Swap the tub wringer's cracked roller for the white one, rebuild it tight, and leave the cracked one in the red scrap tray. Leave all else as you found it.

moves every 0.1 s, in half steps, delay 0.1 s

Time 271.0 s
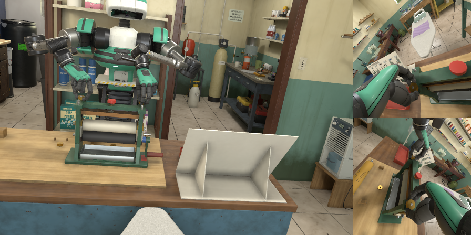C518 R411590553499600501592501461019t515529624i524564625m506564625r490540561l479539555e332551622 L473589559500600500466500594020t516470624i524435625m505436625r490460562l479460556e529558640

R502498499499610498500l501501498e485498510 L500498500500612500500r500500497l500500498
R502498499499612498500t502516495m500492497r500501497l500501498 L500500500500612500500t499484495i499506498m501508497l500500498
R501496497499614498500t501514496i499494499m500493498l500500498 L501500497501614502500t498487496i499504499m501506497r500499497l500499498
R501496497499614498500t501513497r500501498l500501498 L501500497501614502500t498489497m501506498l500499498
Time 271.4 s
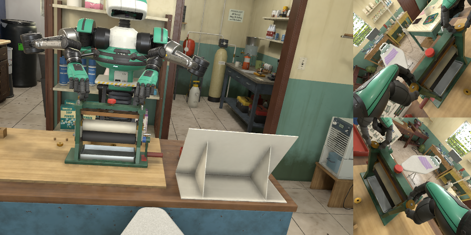C518 R411590553500600501531501405019t515529624i524563625m506564625r490541558l479541552e332551622 L473589559501600501550499587020t516471624i523436625m506437625r491460559l479460553e535557646

R501496497499610498500t501512497i499495499m500494498r500501498 L501500497499610503500t498490497i500503499m500505498
R501496497500598500500t502510497i499497498m500496498l500501499e566488462 L499500498499598503500r499499499l500499499
R499496498501586502500t501506499i499498499m500497499 L499498498499586503500t498493499i500502500m500503499r500499499
R499496498501576502500t501501500i500499500m500499500r500500501l500499500 L499498498500576500500t500499500i499500500m500501500r500500501l500500501
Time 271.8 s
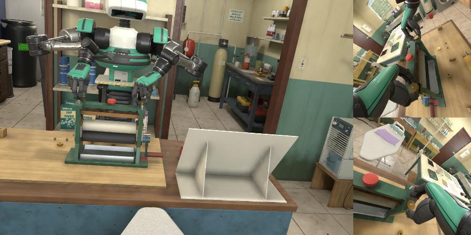C518 R411590552501600500470500404020t514528624i524563625m506564625r490542556l478542551e343550615 L473589559500600500591500542020t516472624i524436624m506437625r490459557l478459552e528558640

R500498500501552502500t501500500i500501501m500501500l500499501 L499500498500552500500t500501500i499499500m500499500r500501501l500501501
R500498500501502502500t501499500i500502501m500501500 L497500499500502500500t500501500i499499500m500498500
R498500501501452502500t500499500i500503500m500502500 L498500501502450499500t500502500i500498500m500497500
R498500504501412502500t500498500i500503500m500503500e426490530 L499498503502410499500t500502500i500497500m500497500
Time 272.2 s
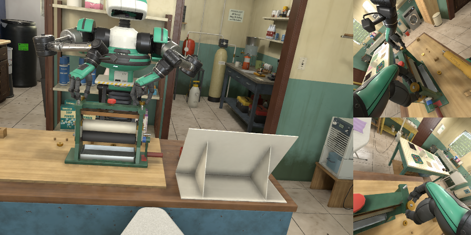C518 R411590552501600500452500412024t514526624i524565626m506565625r490542557l478541552e346550615 L473589559500600499597500523024t516474624i523434625m506435625r490460558l478460553e527558639

R498500504501392502500t500494500i500508500m500507500r500500502l501500502 L498498504501392502500t500506500i500494500m500493500r500500502l501500502
R497500502501384502500t500493500i500507500r500497503l501499504 L498498504499386503500t499505500r500500504l500500503
R498500501501384502500t501496500r500499506l500499502 L497498502498386501500i501497500r500501504l500500503e525488522
R497500499500388500500t501500500l500499505 L499500498500388500500m500498500r500501503l500500503
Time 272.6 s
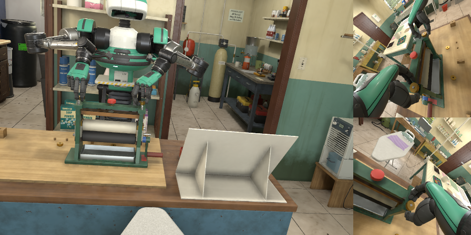C518 R411589553499600500521501402037t514520625i524572626m506572626r490540560l479540554e332549621 L473589559500600500558500582036t515479624i523428625m506428625r490460561l478460555e535557646

R499500498502390499500t500505500i500496500m500497500r500501505l500499505 L501500497500390500500t500495500i500501500m500503500r500500505l501501504
R499502498502390499500i500498500m500498500 L499500498500392500500i500504500m500505500
R499500498502392499500t500502500i500498500 L500500500500392500500t500494500m500505500
R500502500501400497500t500505500i500494500m500495500 L500500500500398500500t500495500i500503500m500505500e442498450
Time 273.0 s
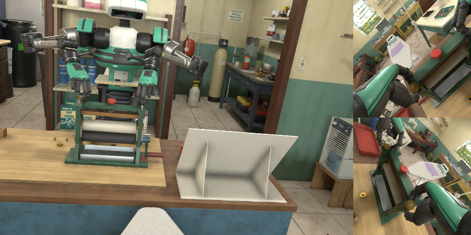C518 R410589552499600500583501444032t515524625i524570626m506571626r490541566l479539559e332551622 L473589559499600500487500599029t515475625i524430625m506431625r490460566l479461559e530557641

R500502500502410499500t500505500 L500500500502408499500i500504500m500504500
R503500501502420499500t500505500m500495500 L500498500503420498500t500501500
R503498501502430499500t500505499i499497499m500498499 L500500500503430498500t501497499i500499500
R501498502500452500500t501511497i499494498m500495498r500500497l501501498 L500500500502452499500t501490497i499501499m500504498r500500498l500500499
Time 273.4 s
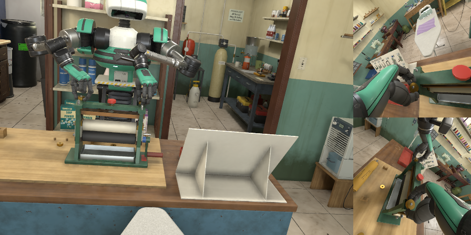C518 R411590552500600500600500500022t515528625i524566626m506565626r490541566l479539560e342552616 L473589559499600499432500574024t515473625i524434625m506435626r490460566l479461559e518558633

Rt501515495i499492497m500494497 Lt502482495i499505499m500508497r500500497l500500497
Rm500495498r500500497l501500497 Lt502480494i499508498m499510496r500500497
R501498502i499491498m500494498r499500497l500500498 Lr500500497l501500497
Rt501516495i499489497m500493497l500500498 Lm499511496r500500497
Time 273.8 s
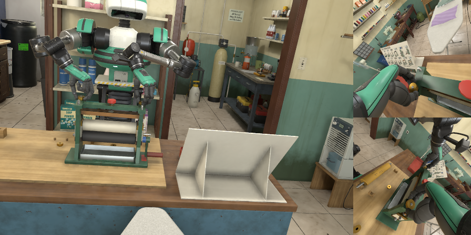C518 R411590552500600500599500515019t515530624i524565625m506564624r491541563l479539557e345552615 L473589559500600500422500563019t515470624i523437624m506435625r490460563l479461557e516558631

Rt501517495r500500497l500500498 Lr500500497l501499498
Rt501516496m500494498l500501498 Lt501487497i500502500m500509497r500500497l500500498
R501496502t501515496i498491498r500501497l500501498 Lt501489497i500501500m500507497l500500498
Rt501513496i498492498m500495498l500501498 Lt500490498r500499497l500500498
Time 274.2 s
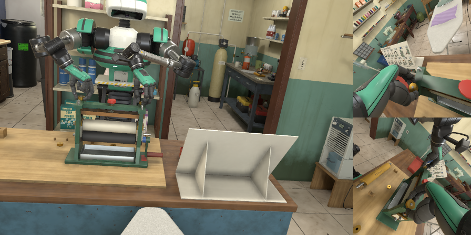C518 R411590552500600500599500515019t515530624i525565625m506563624r490541560l479540554e345552615 L473589559500600500422500563019t515470624i523436624m506435625r491460560l479460554e516558631

Rt500510497i498494498m500496499r500501497l500501498 Lt500491498i500501500m500506498l500499498
Rt500508498i499495499m500498499l500501498 Lt500492498
Rt500506499i499496499r500501499 Lt500493498i500500499m500505498r499499499l500499499
Rm500499499 Lt500494498i500500499l500499499
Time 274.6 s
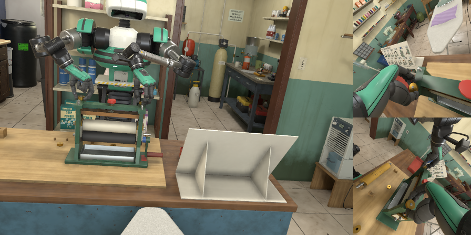C518 R411589552500600500599500515020t515529624i524565626m506564625r490542556l478542551e345552615 L473589559500600500422500563020t515471624i523436625m506435625r490459557l479459551e516558631

R500496500500508500500t500505499i500496499m500499500l501500501 L501500502500508500500i500499500r499498500l500499500
R500496500500532500500r500500501l501499501 L501498502500532500500t500492498i500501500
R498498501500560500500t500505499r500500502l501499502e446496527 L501498502500560500500t500487497i499503500m500507498r500499500e551494529
R498498501499588498500t500504499i499497499 L501498502499588498500t499485496i499504499m500508497
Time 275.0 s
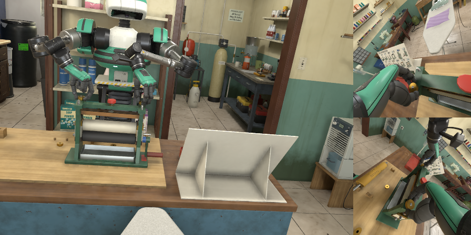C518 R410589552499600500599501488020t514529624i524565626m506564625r490542558l479541553e340552618 L473589559500600500442500582019t516470624i523436624m506435625r490458557l478458551e520557634

R501496502499604498500t502502500i499498500m500500499r500499502l500500502 L501498502500606500500t499482495i499505499m500509497r500499499
R501498502499610498500r500499502l500499502 L503498501500612500500t499484495i500504499
R501498502499610498500m500499500r500499503l500499502 L503498501498610501500t499486496i500503499m500508497
R503498501499610498500t502502499i500498499m500499500e495504503 L502498499498612501500t498488497m500506498l500500499e539494536
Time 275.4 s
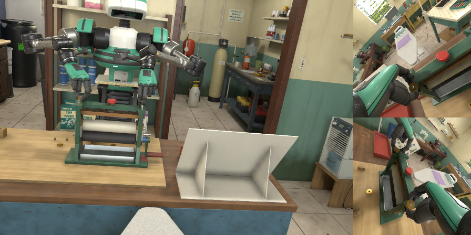C518 R410589553500600501564501423022t514528625i524565626m506565625r490541561l479540555e330550623 L473589559501600501513499599019t516470624i523437624m506435625r490457556l478458551e533557643

R502498499499612498500t502501499r500500502l500500502 L502498499499614503500t497491497i500501499m500505498
R502498499497614499500 L502498499499614503500t497492498i500501500
R501498497498614501500t502505499m500497499 L502498496499612503500
R499500498498606501500t502510498i499497499m499495498l501500499e568494461 L501498497497604502500t498490497m500507497
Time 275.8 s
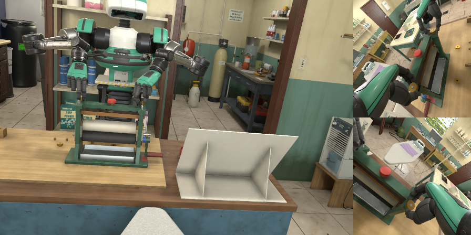C518 R411589553501600500502500400022t515528624i524564625m507566625r490541562l478540557e336551620 L474589560501600501572499569020t516470624i524436625m506435625r490457556l478458551e534557644

R499500498500594500500t502512497i499495499m499494498r500500498e567486464 L499498496499592503500t498491498m500506498
R499498498499580503500t500504499i500498500m500498499r500500499l500500499 L499498496499580503500t499496499i500501500m500502499
R499500498501568502500t499498500i500501500m501501500r500500501l499500501 L498498497498570501500t499500500i500499500m500499500
R500498500501526502500t500497500i500502500m501502500r500500501 L499498498498528501500t499501500m500498500
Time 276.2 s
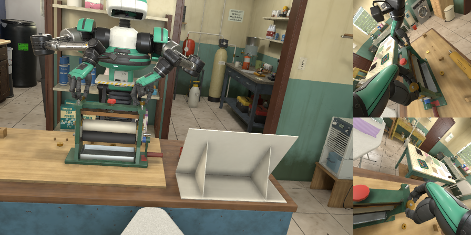C518 R411589552501600500444500417023t515528624i524564625m507567625r491541562l478540556e348550614 L474589559500600499599500515022t517472625i524435625m507434625r490457556l478458551e525556637

R500500500501476502500t500497500i500503500m500502500l500500501 L497500499500476500500t499502500i500498500m500498500
R498500501499428503500t500497500i500503500m500502500e441494523 L498500501502428499500t499502500i500497500m500497500
R497500502501400502500t500495500i500506500m500505500r500500501 L497498502500400500500t499505500i500495500m500495500
R495498503501386502500t500495500i500506500m500505500r500500502l501500501 L498498504500388500500t499506499i500493500m500495500r500500503l500501501
